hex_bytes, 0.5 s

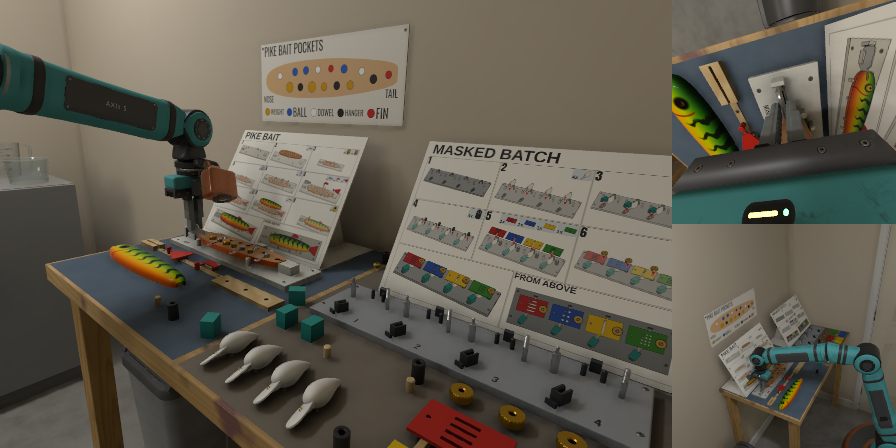R -331 252 913, 0 100 0, 65 0 76, 9. Base. Camera 300, 1 26 97, 100 -3 0

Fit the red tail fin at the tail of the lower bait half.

7786D06D7800800800EA6800800800
